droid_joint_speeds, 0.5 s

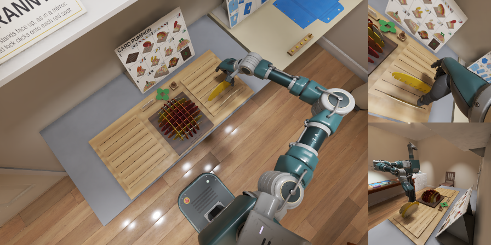R joints 100 83 -113 93 81 -47 16, 516 -458 185, -11 -2 -99, 99 -2 -11, 70, tips 15 -11 123, 15 104 124, 6 44 75, -10 40 66, -22 39 60. Torso joints 764. Base. Camera 274 37 1082, 20 -19 -96, -65 -76 1

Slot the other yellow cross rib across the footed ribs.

[-0.03, -0.02, -0.01, -0.04, 0.04, 0.05, -0.05, 0.49, 0.000, 0.034, 0.003, 0.000, -0.036, 0.002, 0.000, 0.000, 0.000, 0.000, 0.000, 0.000, 0.000, 0.000, 0.000, 0.000, 0.000, 0.000, 0.000]
